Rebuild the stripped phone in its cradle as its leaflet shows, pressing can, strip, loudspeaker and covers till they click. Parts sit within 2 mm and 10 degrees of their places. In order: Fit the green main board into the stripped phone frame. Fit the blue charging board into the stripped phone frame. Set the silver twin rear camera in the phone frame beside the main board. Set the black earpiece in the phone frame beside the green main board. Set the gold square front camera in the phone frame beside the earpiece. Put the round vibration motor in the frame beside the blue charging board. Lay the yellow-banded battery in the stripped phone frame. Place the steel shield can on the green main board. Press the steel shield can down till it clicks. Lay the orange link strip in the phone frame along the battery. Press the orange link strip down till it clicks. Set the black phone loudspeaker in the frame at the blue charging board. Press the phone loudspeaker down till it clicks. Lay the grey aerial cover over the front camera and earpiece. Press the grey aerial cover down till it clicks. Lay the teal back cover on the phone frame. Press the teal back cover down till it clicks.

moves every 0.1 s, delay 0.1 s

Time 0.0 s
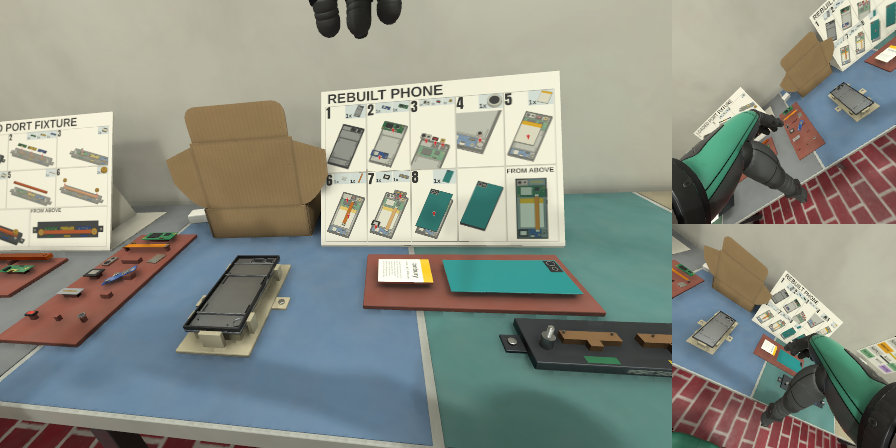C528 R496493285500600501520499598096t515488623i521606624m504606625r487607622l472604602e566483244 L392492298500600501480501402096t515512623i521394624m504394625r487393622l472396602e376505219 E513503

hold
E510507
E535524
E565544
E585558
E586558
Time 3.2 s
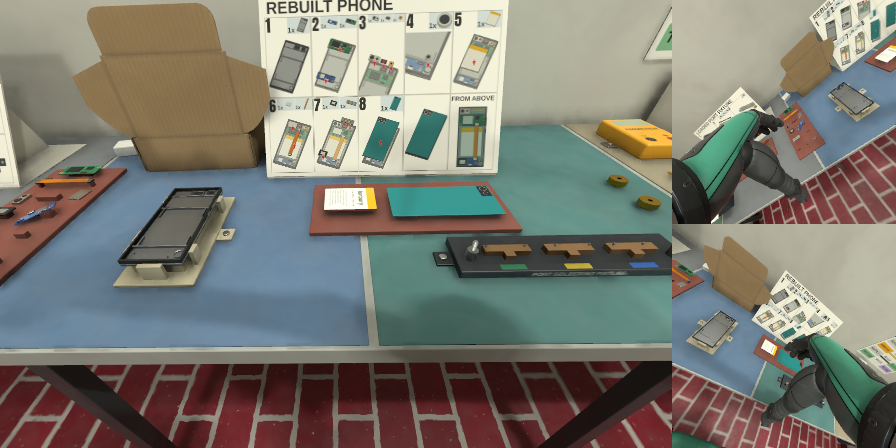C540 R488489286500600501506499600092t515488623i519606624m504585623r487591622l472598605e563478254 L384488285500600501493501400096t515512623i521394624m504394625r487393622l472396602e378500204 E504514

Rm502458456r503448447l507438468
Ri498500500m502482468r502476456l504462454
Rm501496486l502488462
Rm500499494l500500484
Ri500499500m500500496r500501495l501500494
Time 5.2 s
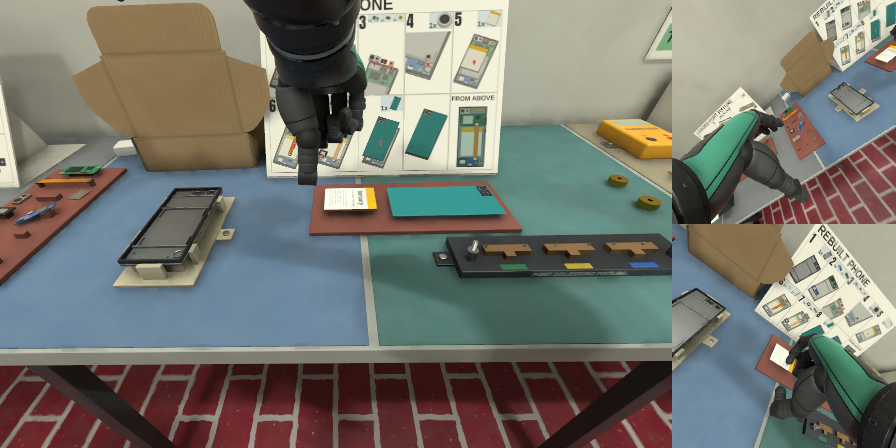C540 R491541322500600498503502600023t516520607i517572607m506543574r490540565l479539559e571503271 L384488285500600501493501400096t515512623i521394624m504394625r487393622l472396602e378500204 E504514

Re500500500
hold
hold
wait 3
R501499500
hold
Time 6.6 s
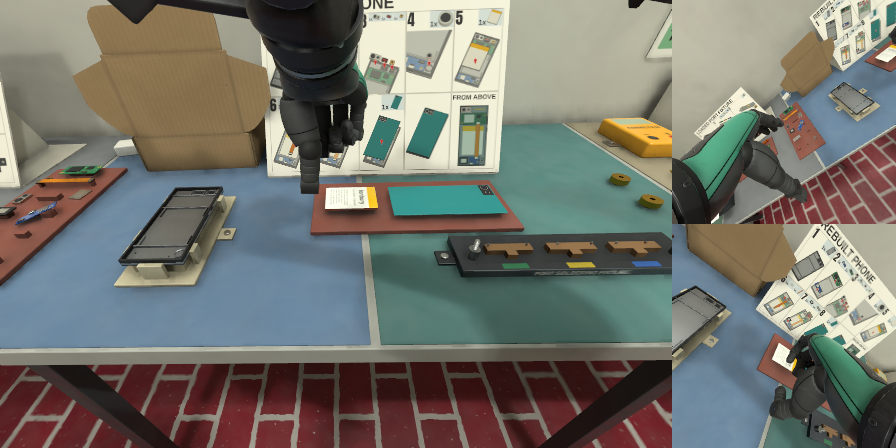C540 R491542323499600498503502600025t516519607i516575608m506544574r490540566l479539560e571504271 L384487285500600501493501400096t515512623i521394624m504394625r487393622l472396602e377500204 E504514

B502530501
B502537500
B502542500
B502547501
B503553501
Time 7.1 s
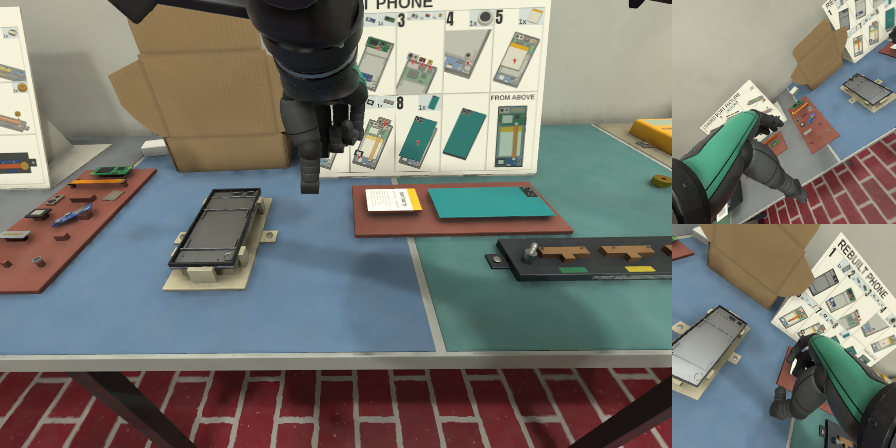C540 R491542323499600498503502600025t516519607i516575608m506544574r490540566l479539560e568504271 L384487285500600501493501400096t515512623i521394624m504394625r487393622l472396602e375500204 E504514

B503557500
B503560500
B503563501
B504564501
B504564501
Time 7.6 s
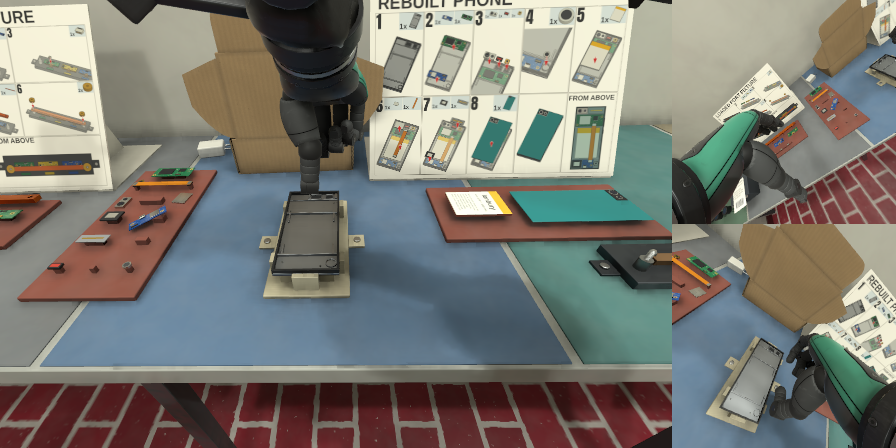C540 R491542323499600498503502600025t516519607i516575608m506544574r490540566l479539560e571504271 L384487284500600501493501400096t515512623i521394624m504394625r487393622l472396602e378500203 E504514

R500500500 B504564501
B503563500
B503561500
B503558501
B503553501
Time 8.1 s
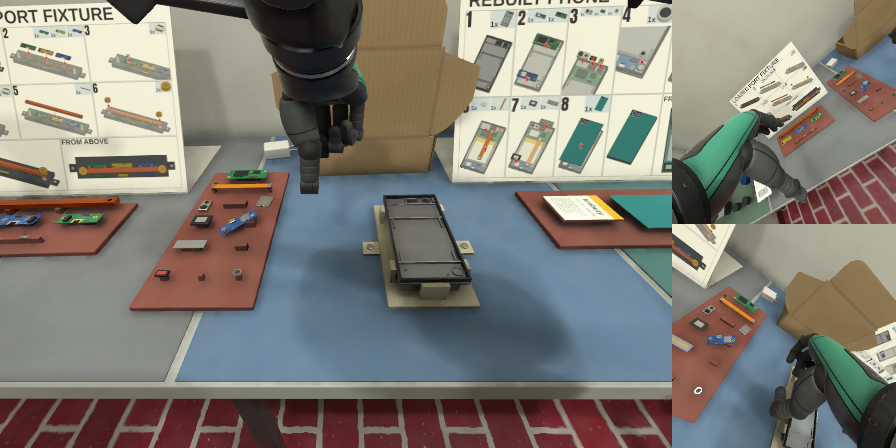C540 R491542323499600498503502600025t516519607i516575608m506544574r490540566l479539560e571504271 L384487284500600501493501400096t515512623i521394624m504394625r487393622l472396602e378500203 E504514

B503548500
B502543500
B502538501
B502531501
B501524500
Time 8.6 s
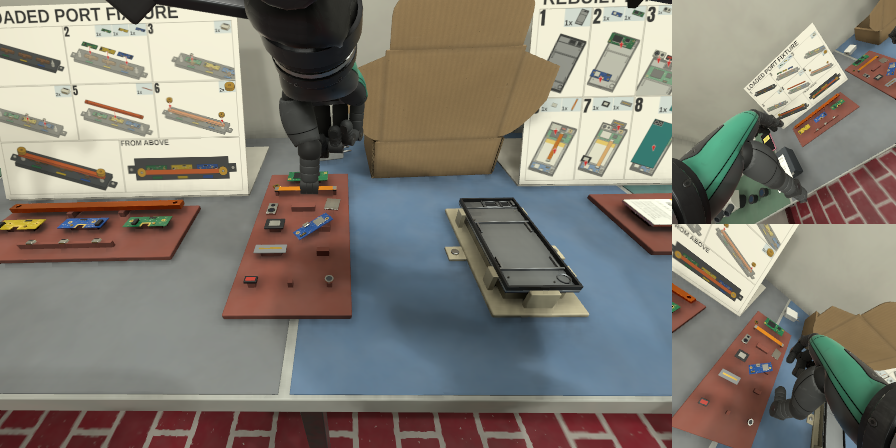C540 R491542323500600498503502600025t516519607i516575608m506544574r490540566l479539560e571504271 L384487284500600501493501400096t515512623i521394624m504394625r487393622l472396602e378500203 E504514

B501516500
B501508500
hold
hold
hold
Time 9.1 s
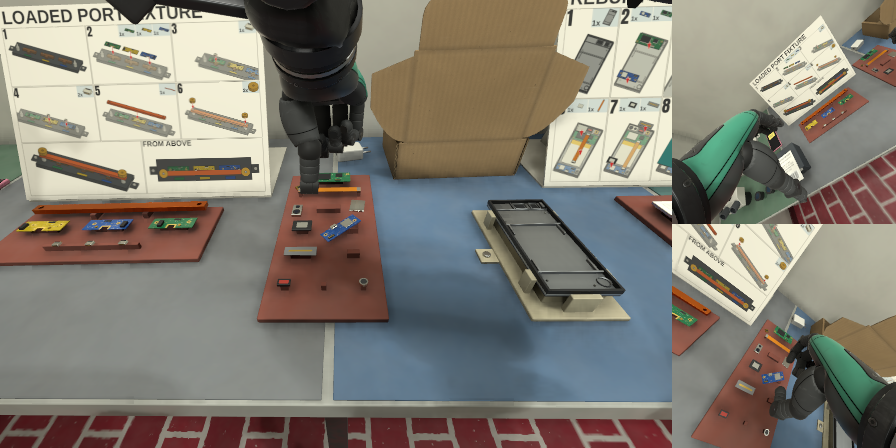C540 R491542323500600498503502600025t516519607i516575608m506544574r490540566l479539560e571504271 L384487284500600501493501400096t515512623i521394624m504394625r487393622l472396602e378500203 E504514

hold
hold
hold
hold
R502504513
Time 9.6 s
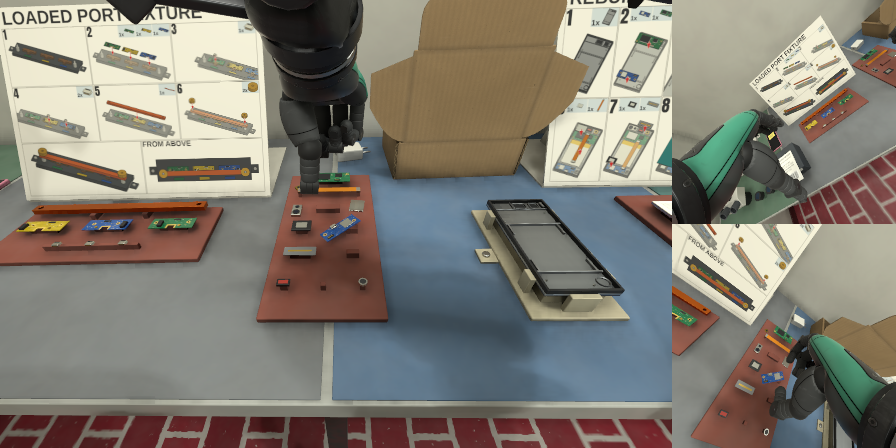C540 R491542323499600498503502600025t516519607i516575608m506544574r490540566l479539560e571504271 L384487284500600501493501400096t515512623i521394624m504394625r487393622l472396602e378500203 E504514

R503508528
R504511543499499500500
R505511554
R506513557500499500500
R506516553500499500500
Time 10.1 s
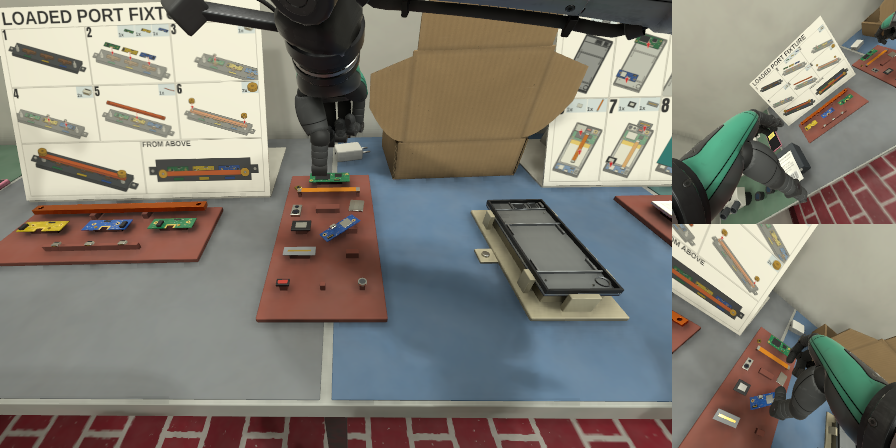C540 R493547343500600497502503600025t516519607i516575608m506544574r490540566l479539560e563510275 L384487285500600501493501400096t515512623i521394624m504394625r487393622l472396602e378500203 E504514

R504524540
R503530526501499500500
R502527514
R501520506
R500511502
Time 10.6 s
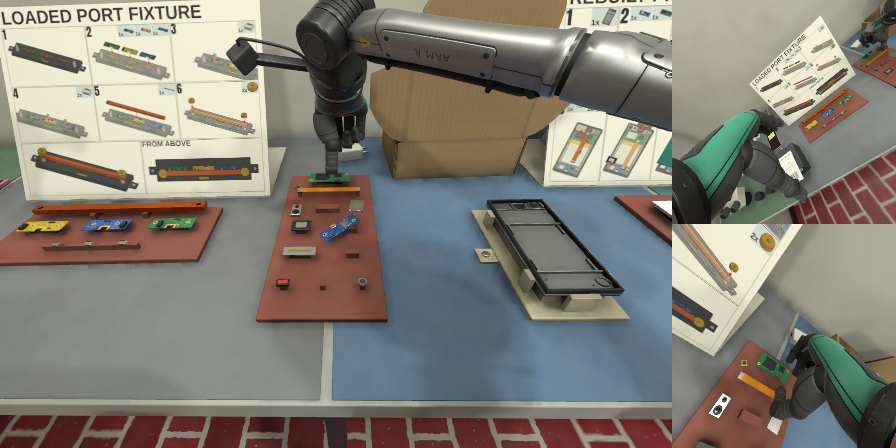C540 R495559359500600496501504600025t516519607i516575608m506544574r490540566l479539560e557517278 L384487284500600501493501400096t515512623i521394624m504394625r487393622l472396602e378500203 E504514

hold
hold
hold
R497500505
R494501510500501500500
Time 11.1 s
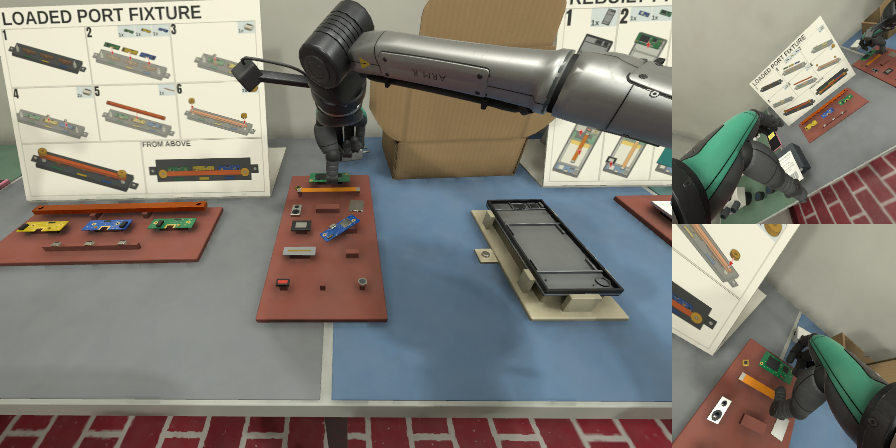C540 R495562360500600496501504600025t516519607i516575608m506544574r490540566l479539560e557519279 L384487284500600501493501400096t515512623i521394624m504394625r487393622l472396602e378500203 E504514

R494503509
R496503507501501501500
R498501503501501501500
hold
hold
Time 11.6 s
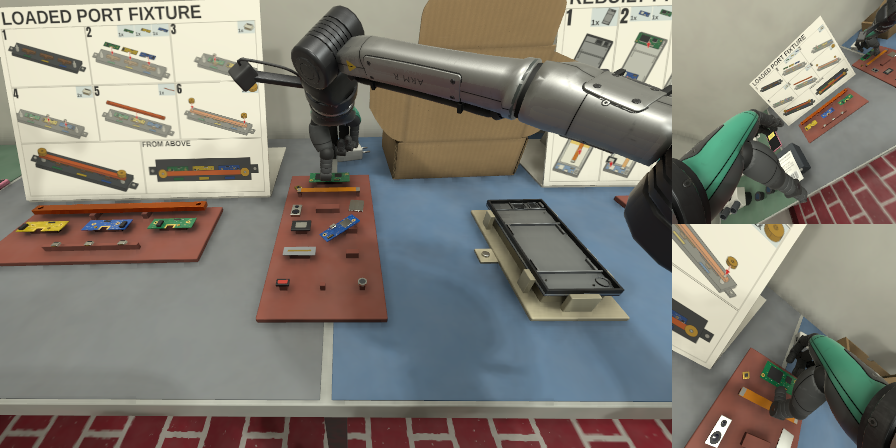C540 R492564364499600497502503600025t516519607i516575608m506544574r490540566l479539560e551520279 L384487284500600501493501400096t515512623i521394624m504394625r487393622l472396602e378500204 E504514

hold
R500500500
R501502501
R501504501499500499500
R501505500
R500505500
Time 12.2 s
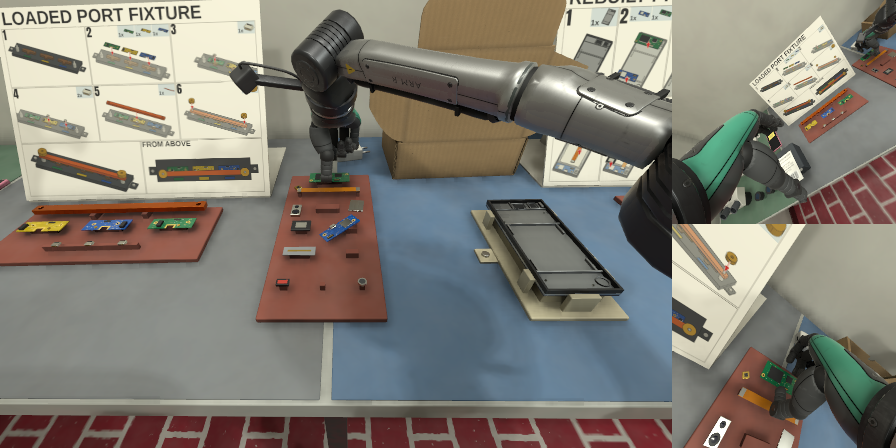C540 R492565364500600496502504600025t516519607i516575608m506544574r490540566l479539560e551521279 L384487285500600501493501400096t515512623i521394624m504394625r487393622l472396602e378500203 E504514

R500505500
R500505499
R501505499
R501505500
R500504500
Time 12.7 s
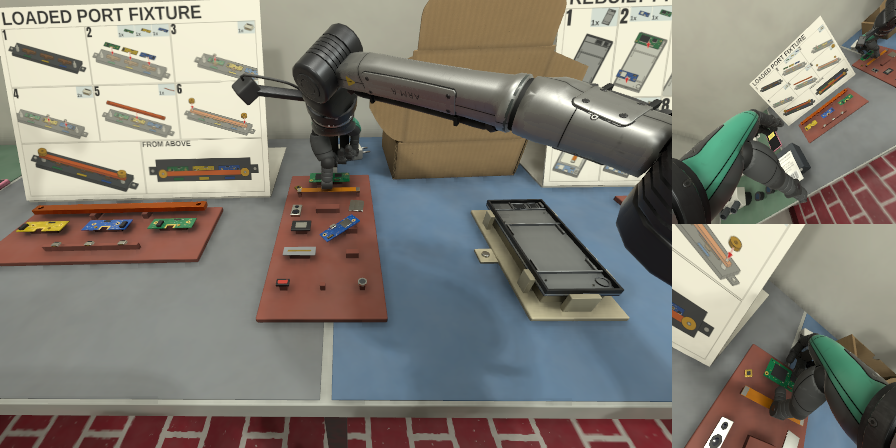C540 R493568364500600496502504600025t516519607i516575608m506544574r490540566l479539560e551522279 L384487284500600501493501400096t515512623i521394624m504394625r487393622l472396602e378500203 E504514

hold
R500499500t501500500
hold
hold
hold
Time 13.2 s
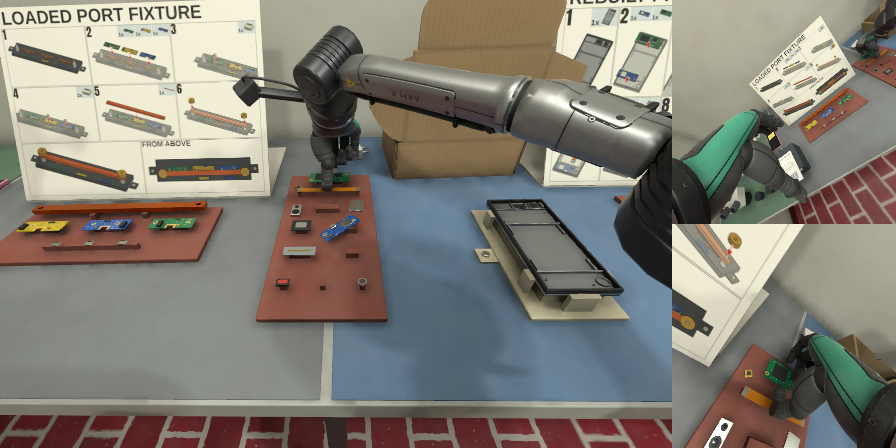C540 R493568364500600496502504600025t517519606i516575608m506544574r490540566l479539560e551522279 L384487285500600501493501400096t515512623i521394624m504394625r487393622l472396602e378500203 E504514

hold
hold
Rt500504500i501495500
hold
Rt500504500i501495500
Ri500495500
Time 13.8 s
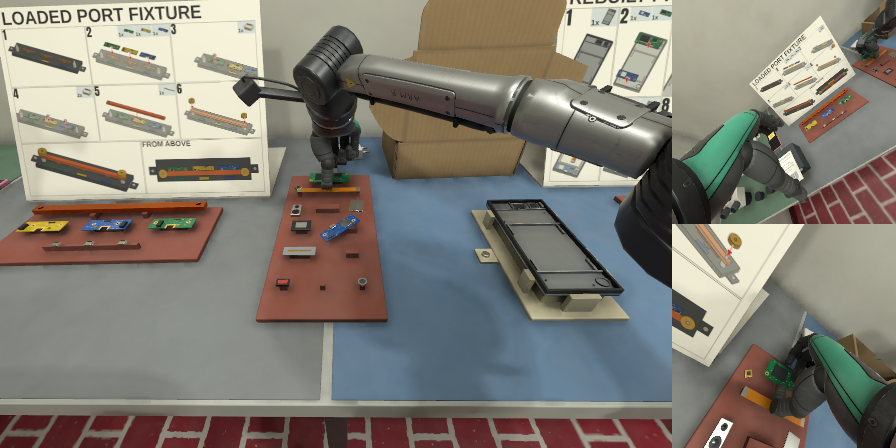C540 R493568364500600496502504600020t517522606i517570608m506544574r490540566l479539560e551522279 L384487284500600501493501400096t515512623i521394624m504394625r487393622l472396602e378500203 E504514

Ri500495500
Rt500502500i500495500
Rt501503500i501495500
hold
Rt500502499i500498498m500500499r500500499l500500499
Ri500498498m500500497r500500497l501500497
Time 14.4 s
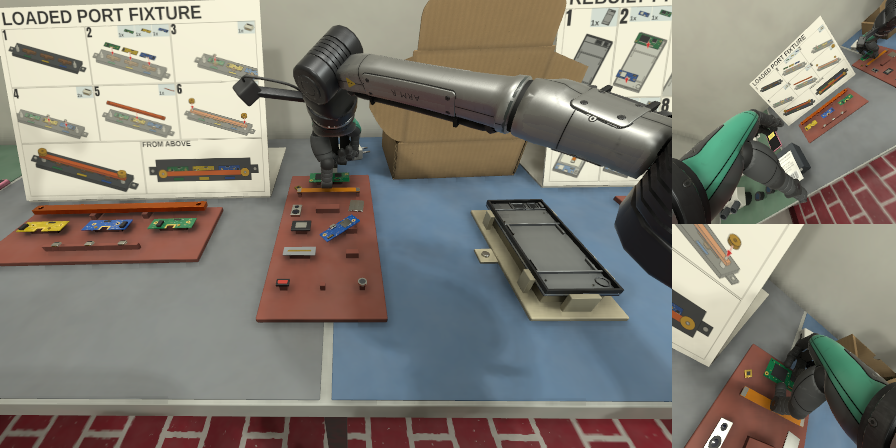C540 R493568365500600496502504600015t517524607i518565609m506544574r490540566l479539560e551522279 L384487284500600501493501400096t515512623i521394624m504394625r487393622l472396602e378500204 E504514

hold
Rm500500497r500500497
Rm500500497r500501497l500501498
R500497500
R500494500
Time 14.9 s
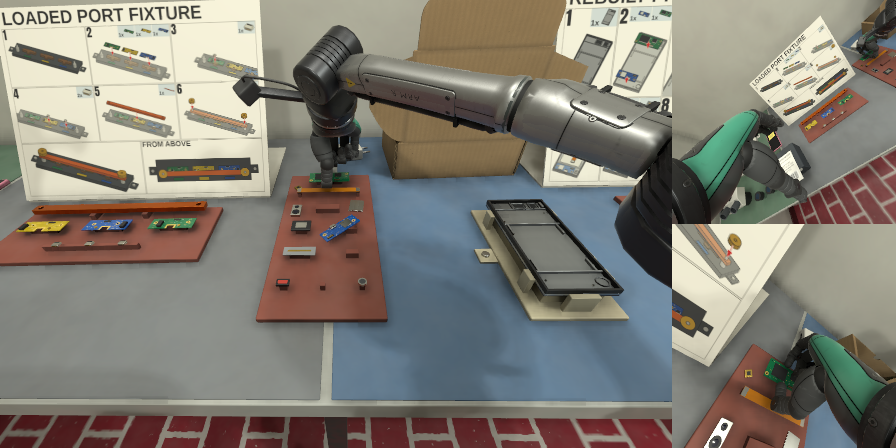C540 R493568364500600496502504600014t517525607i518565607m506544570r490541562l479540556e551522279 L384487285500600501493501400096t515512623i521394624m504394625r487393622l472396602e378500204 E504514

R500491499
R500489499
R501488500
R500490500
R500494500
